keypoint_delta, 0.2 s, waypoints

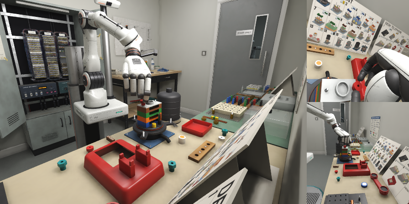R -43 190 643, 1 100 -2, 26 -2 -96, 15, tips 25 40 154, 25 92 157, 9 61 105, -14 57 93, -30 55 85. Base. Camera 361, 0 29 96, 100 -1 0

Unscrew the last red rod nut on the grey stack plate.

R503499499503501504486501492t500501500i500500500m500500500r500500500l500500500
